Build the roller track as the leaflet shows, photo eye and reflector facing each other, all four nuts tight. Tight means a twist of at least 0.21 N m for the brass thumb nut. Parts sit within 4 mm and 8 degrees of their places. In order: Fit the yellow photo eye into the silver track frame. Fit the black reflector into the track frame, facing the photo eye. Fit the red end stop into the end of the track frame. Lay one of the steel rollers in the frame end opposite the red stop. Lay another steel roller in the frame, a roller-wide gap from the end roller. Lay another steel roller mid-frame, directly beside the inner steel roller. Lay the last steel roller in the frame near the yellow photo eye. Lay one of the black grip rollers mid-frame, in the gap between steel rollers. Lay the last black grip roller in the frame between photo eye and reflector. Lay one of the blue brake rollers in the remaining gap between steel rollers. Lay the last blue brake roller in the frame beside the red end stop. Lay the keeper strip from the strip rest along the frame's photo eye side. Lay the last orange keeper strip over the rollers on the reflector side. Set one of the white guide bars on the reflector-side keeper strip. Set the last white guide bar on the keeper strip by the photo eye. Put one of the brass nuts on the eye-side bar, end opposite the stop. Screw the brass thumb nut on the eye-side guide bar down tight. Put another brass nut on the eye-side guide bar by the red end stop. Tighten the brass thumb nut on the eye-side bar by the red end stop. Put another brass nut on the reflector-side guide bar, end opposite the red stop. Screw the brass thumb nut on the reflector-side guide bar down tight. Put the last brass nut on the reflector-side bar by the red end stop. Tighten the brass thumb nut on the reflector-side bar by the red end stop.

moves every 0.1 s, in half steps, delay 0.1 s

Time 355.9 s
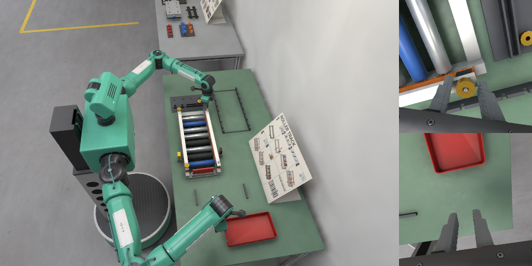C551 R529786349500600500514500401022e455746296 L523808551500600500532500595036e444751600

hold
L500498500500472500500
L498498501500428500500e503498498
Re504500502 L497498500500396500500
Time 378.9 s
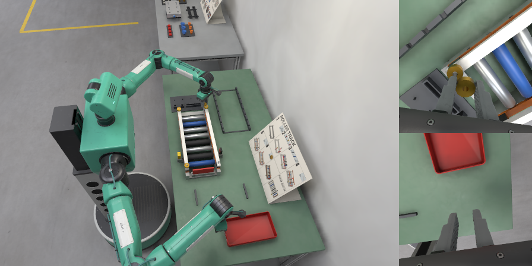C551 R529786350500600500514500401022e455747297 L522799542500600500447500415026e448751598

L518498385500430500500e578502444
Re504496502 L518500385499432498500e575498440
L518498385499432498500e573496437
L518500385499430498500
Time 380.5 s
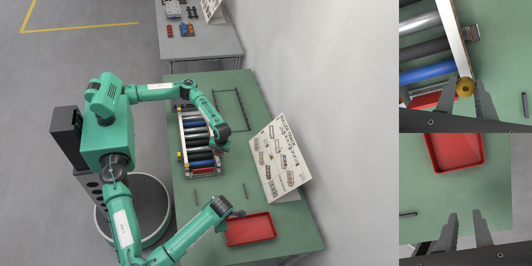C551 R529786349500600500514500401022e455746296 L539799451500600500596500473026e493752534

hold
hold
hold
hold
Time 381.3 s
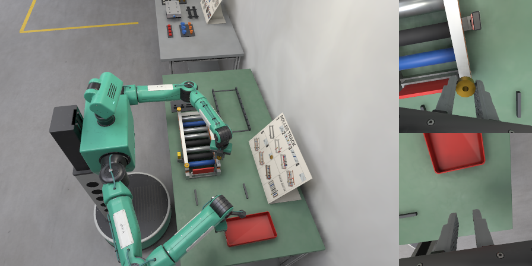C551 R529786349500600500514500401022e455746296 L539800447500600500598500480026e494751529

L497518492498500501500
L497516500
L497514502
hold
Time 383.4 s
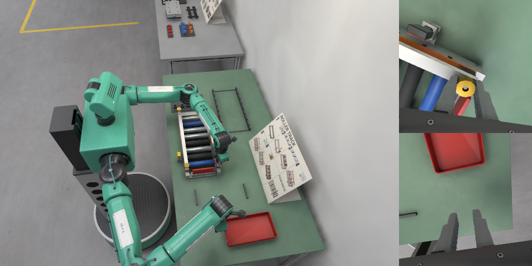C551 R529786349500600500514500401022e455746296 L539807445500600500533500406025e494754527

L497500502500614500500e500498497
L498500501500616500500
L498500501500616500500e500494497
L498500501500614500500
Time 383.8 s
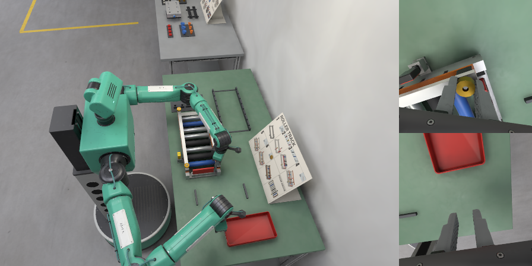C551 R529786349500600500514500401022e455746296 L539807446500600500453500412025e494753527

L498500501500614500500
L498500501498614501500e500494497
L498500501498614501500
L498500501500614500500
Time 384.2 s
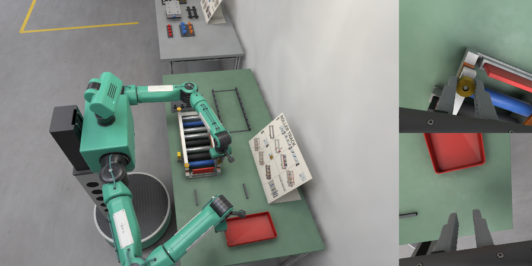C551 R529786349500600500514500401022e455746297 L539807446500600500403500474025e495752527

L498500501500616500500
L497500500500616500500e501496494
L497500500500614500500
L497500500500614500500
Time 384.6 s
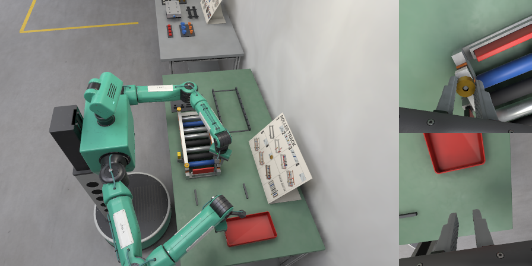C551 R529786349500600500514500401022e455746297 L540807446500600500416500554025e495751527

L497500500498614501500
L497500500498616501500e501498494
L497500500500616500500
L497500500500614500500
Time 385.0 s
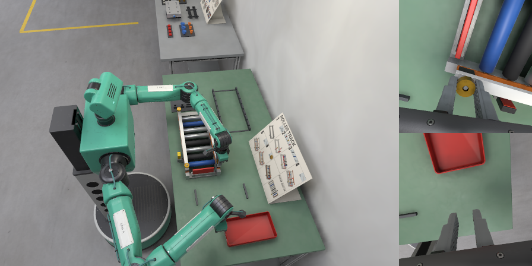C551 R529786349500600500514500401022e455746297 L540807445500600500483500598025e495751527

L497500500498614501500
L497500500498614501500e501500494
L497500500500608500500
L497500500500570500500
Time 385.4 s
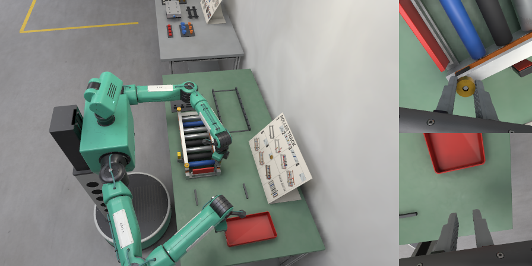C551 R529786349500600500514500401022e455746296 L540807445500600500567500574025e495750527

hold
hold
L497500500498500501500
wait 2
L498498501500500500500
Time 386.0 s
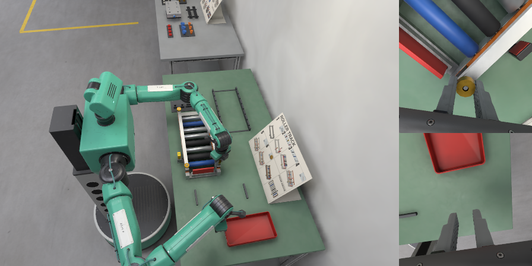C551 R529786349500600500514500401022e455746296 L540807445500600500576500565025e495751527

hold
hold
hold
L498498501500500500500
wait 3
L498498501500500500514
L498498501500500500511
hold
L497498502
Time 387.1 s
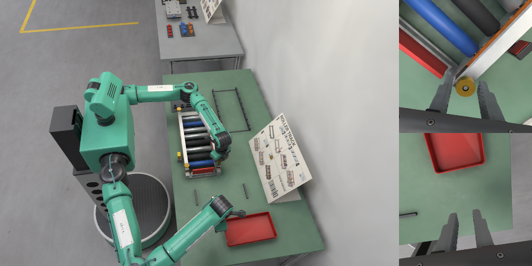C551 R529786349500600500514500401022e455746296 L540807445500600500576500565039e495751527

hold
L497498502497470500500
L496498501497426500500
L497498502500396500500e501504494
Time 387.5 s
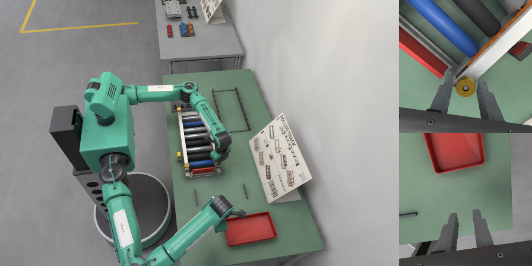C551 R529786349500600500514500401022e455746296 L539807445500600499566501575036e495751527

L497496502500388500500
L498496501500386500500
L496496501500386500500e501504494
L496498501500386500500
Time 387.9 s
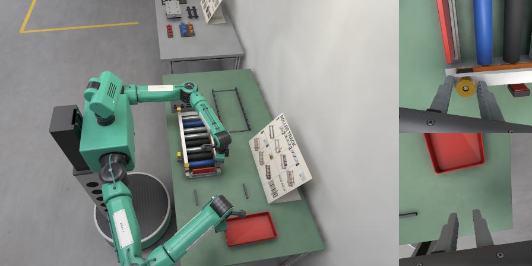C551 R529786349500600500514500401022e455745296 L539807445500600499501501600036e494752527

L497498502500386500500e503498493
L497498502501386502500
L498496501500386500500
L498498501500388500500
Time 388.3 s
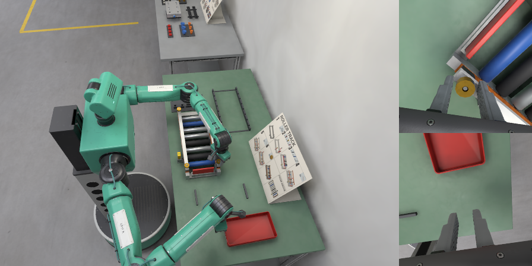C551 R529786349500600500514500401022e455746296 L539807445500600500428500569036e495752527

L497500502500388500500e501504494
L497498502500386500500
L498496501500386500500
L498498501500386500500e501502494
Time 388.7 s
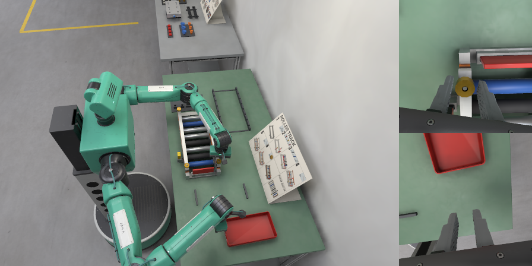C551 R529786349500600500514500401022e455746296 L539807445500600500401500485036e494753527

L498498501500386500500
L497498502500386500500
L497498502500386500500
L498498501500386500500e501502494
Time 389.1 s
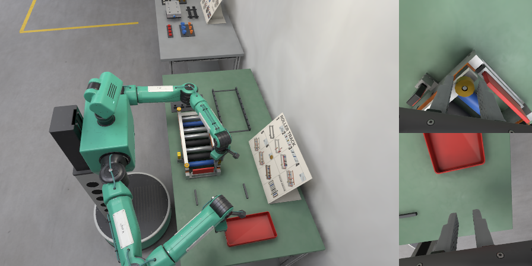C551 R529786349500600500514500401022e455746296 L539807445500600500436500423036e494754527

L498498501500388500500
L498498501500388500500
L497498502500386500500
L497498502500386500500e499510496
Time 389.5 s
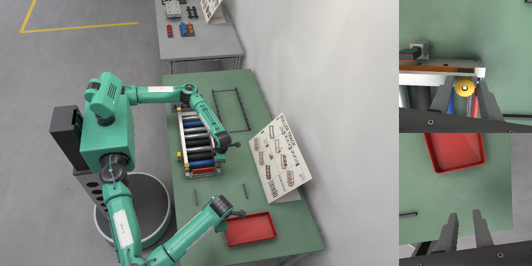C551 R529786349500600500514500401022e455746296 L539807445500600500512500401036e494755527

L497498502500386500500
L498498501500386500500e499508496
L498498501500386500500
L498496501500386500500e499506498
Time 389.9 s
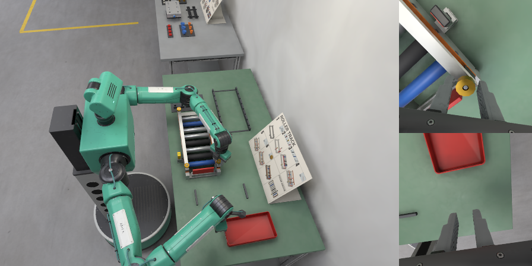C551 R529786349500600500514500401022e455746296 L539807445499600500581500441036e494757526

L497498502500388500500
L497498502500416500500
L497498502499458498500
hold
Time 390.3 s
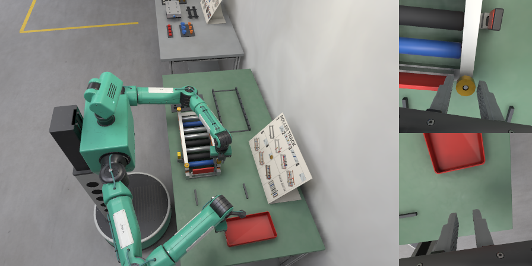C551 R529786349500600500514500401022e455746296 L539807445499600500599501515036e494759527

L498498501500500500464
hold
hold
hold
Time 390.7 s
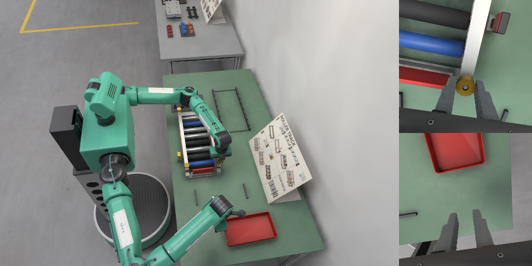C551 R529786349500600500514500401022e455746296 L539807445499600500599501516026e494759526

hold
L497498502500528500500
L497498502500572500500e502488496
L497500502499604498500
L497500502499612498500
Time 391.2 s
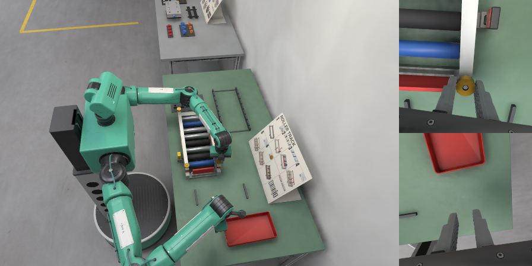C551 R529786349500600500514500401022e455746296 L539807445499600500600501493026e494758527

L498500501500612500500
L497500500500614500500e500490497
L498498501500614500500
L498498501500614500500
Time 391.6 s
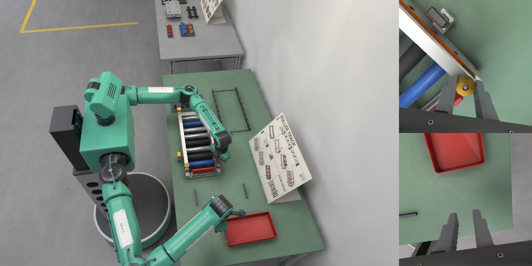C551 R529786349500600500514500401022e455746296 L539807445500600500555500417025e494755527

L498498501499614498500
L498498501499614498500e502492496
L498498501500614500500
L498498501500614500500
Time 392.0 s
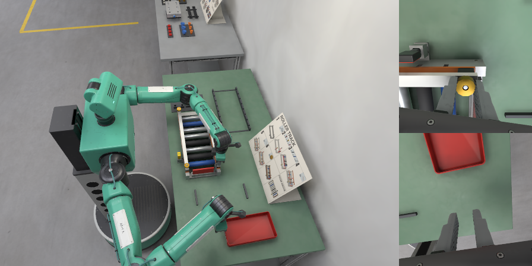C551 R529786349500600500514500401022e455746296 L539807446500600500477500403025e494754527

L497498500500614500500e501494494
L497498500500612500500
L497498500498612501500
L497498500498614501500e500496497
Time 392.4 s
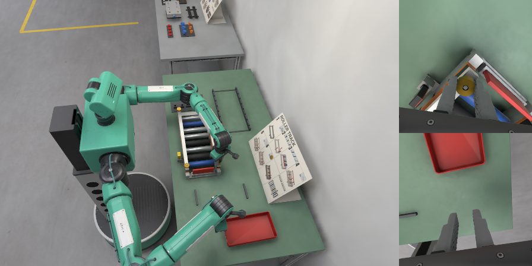C551 R529786349500600500514500401022e455745296 L539807446500600500419500441025e494753527

L497498500498614501500
L497500500500614500500
L497500500498614501500
L497500500498614501500e500494497
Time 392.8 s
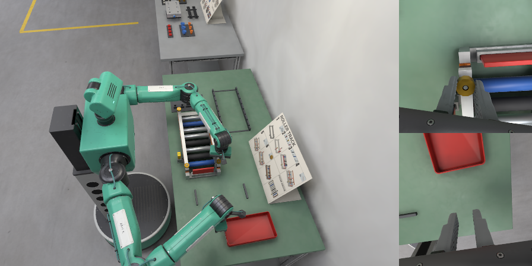C551 R529786349500600500514500401022e455746296 L539807446500600500404500529025e495753527

L496500498500614500500
L496500498500614500500
L494500499498614501500
L496500501498614501500e500500497
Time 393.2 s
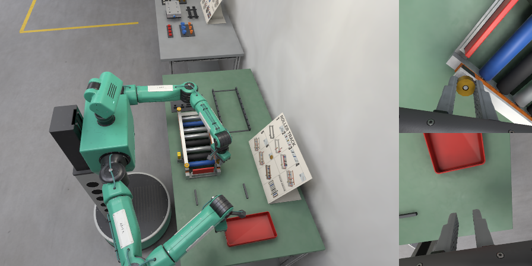C551 R529786349500600500514500401022e455746296 L540807446500600500447500585025e495752527

L496500501498614501500
L496500501498614501500
L496500501500614500500e501500494
L496500501498614501500
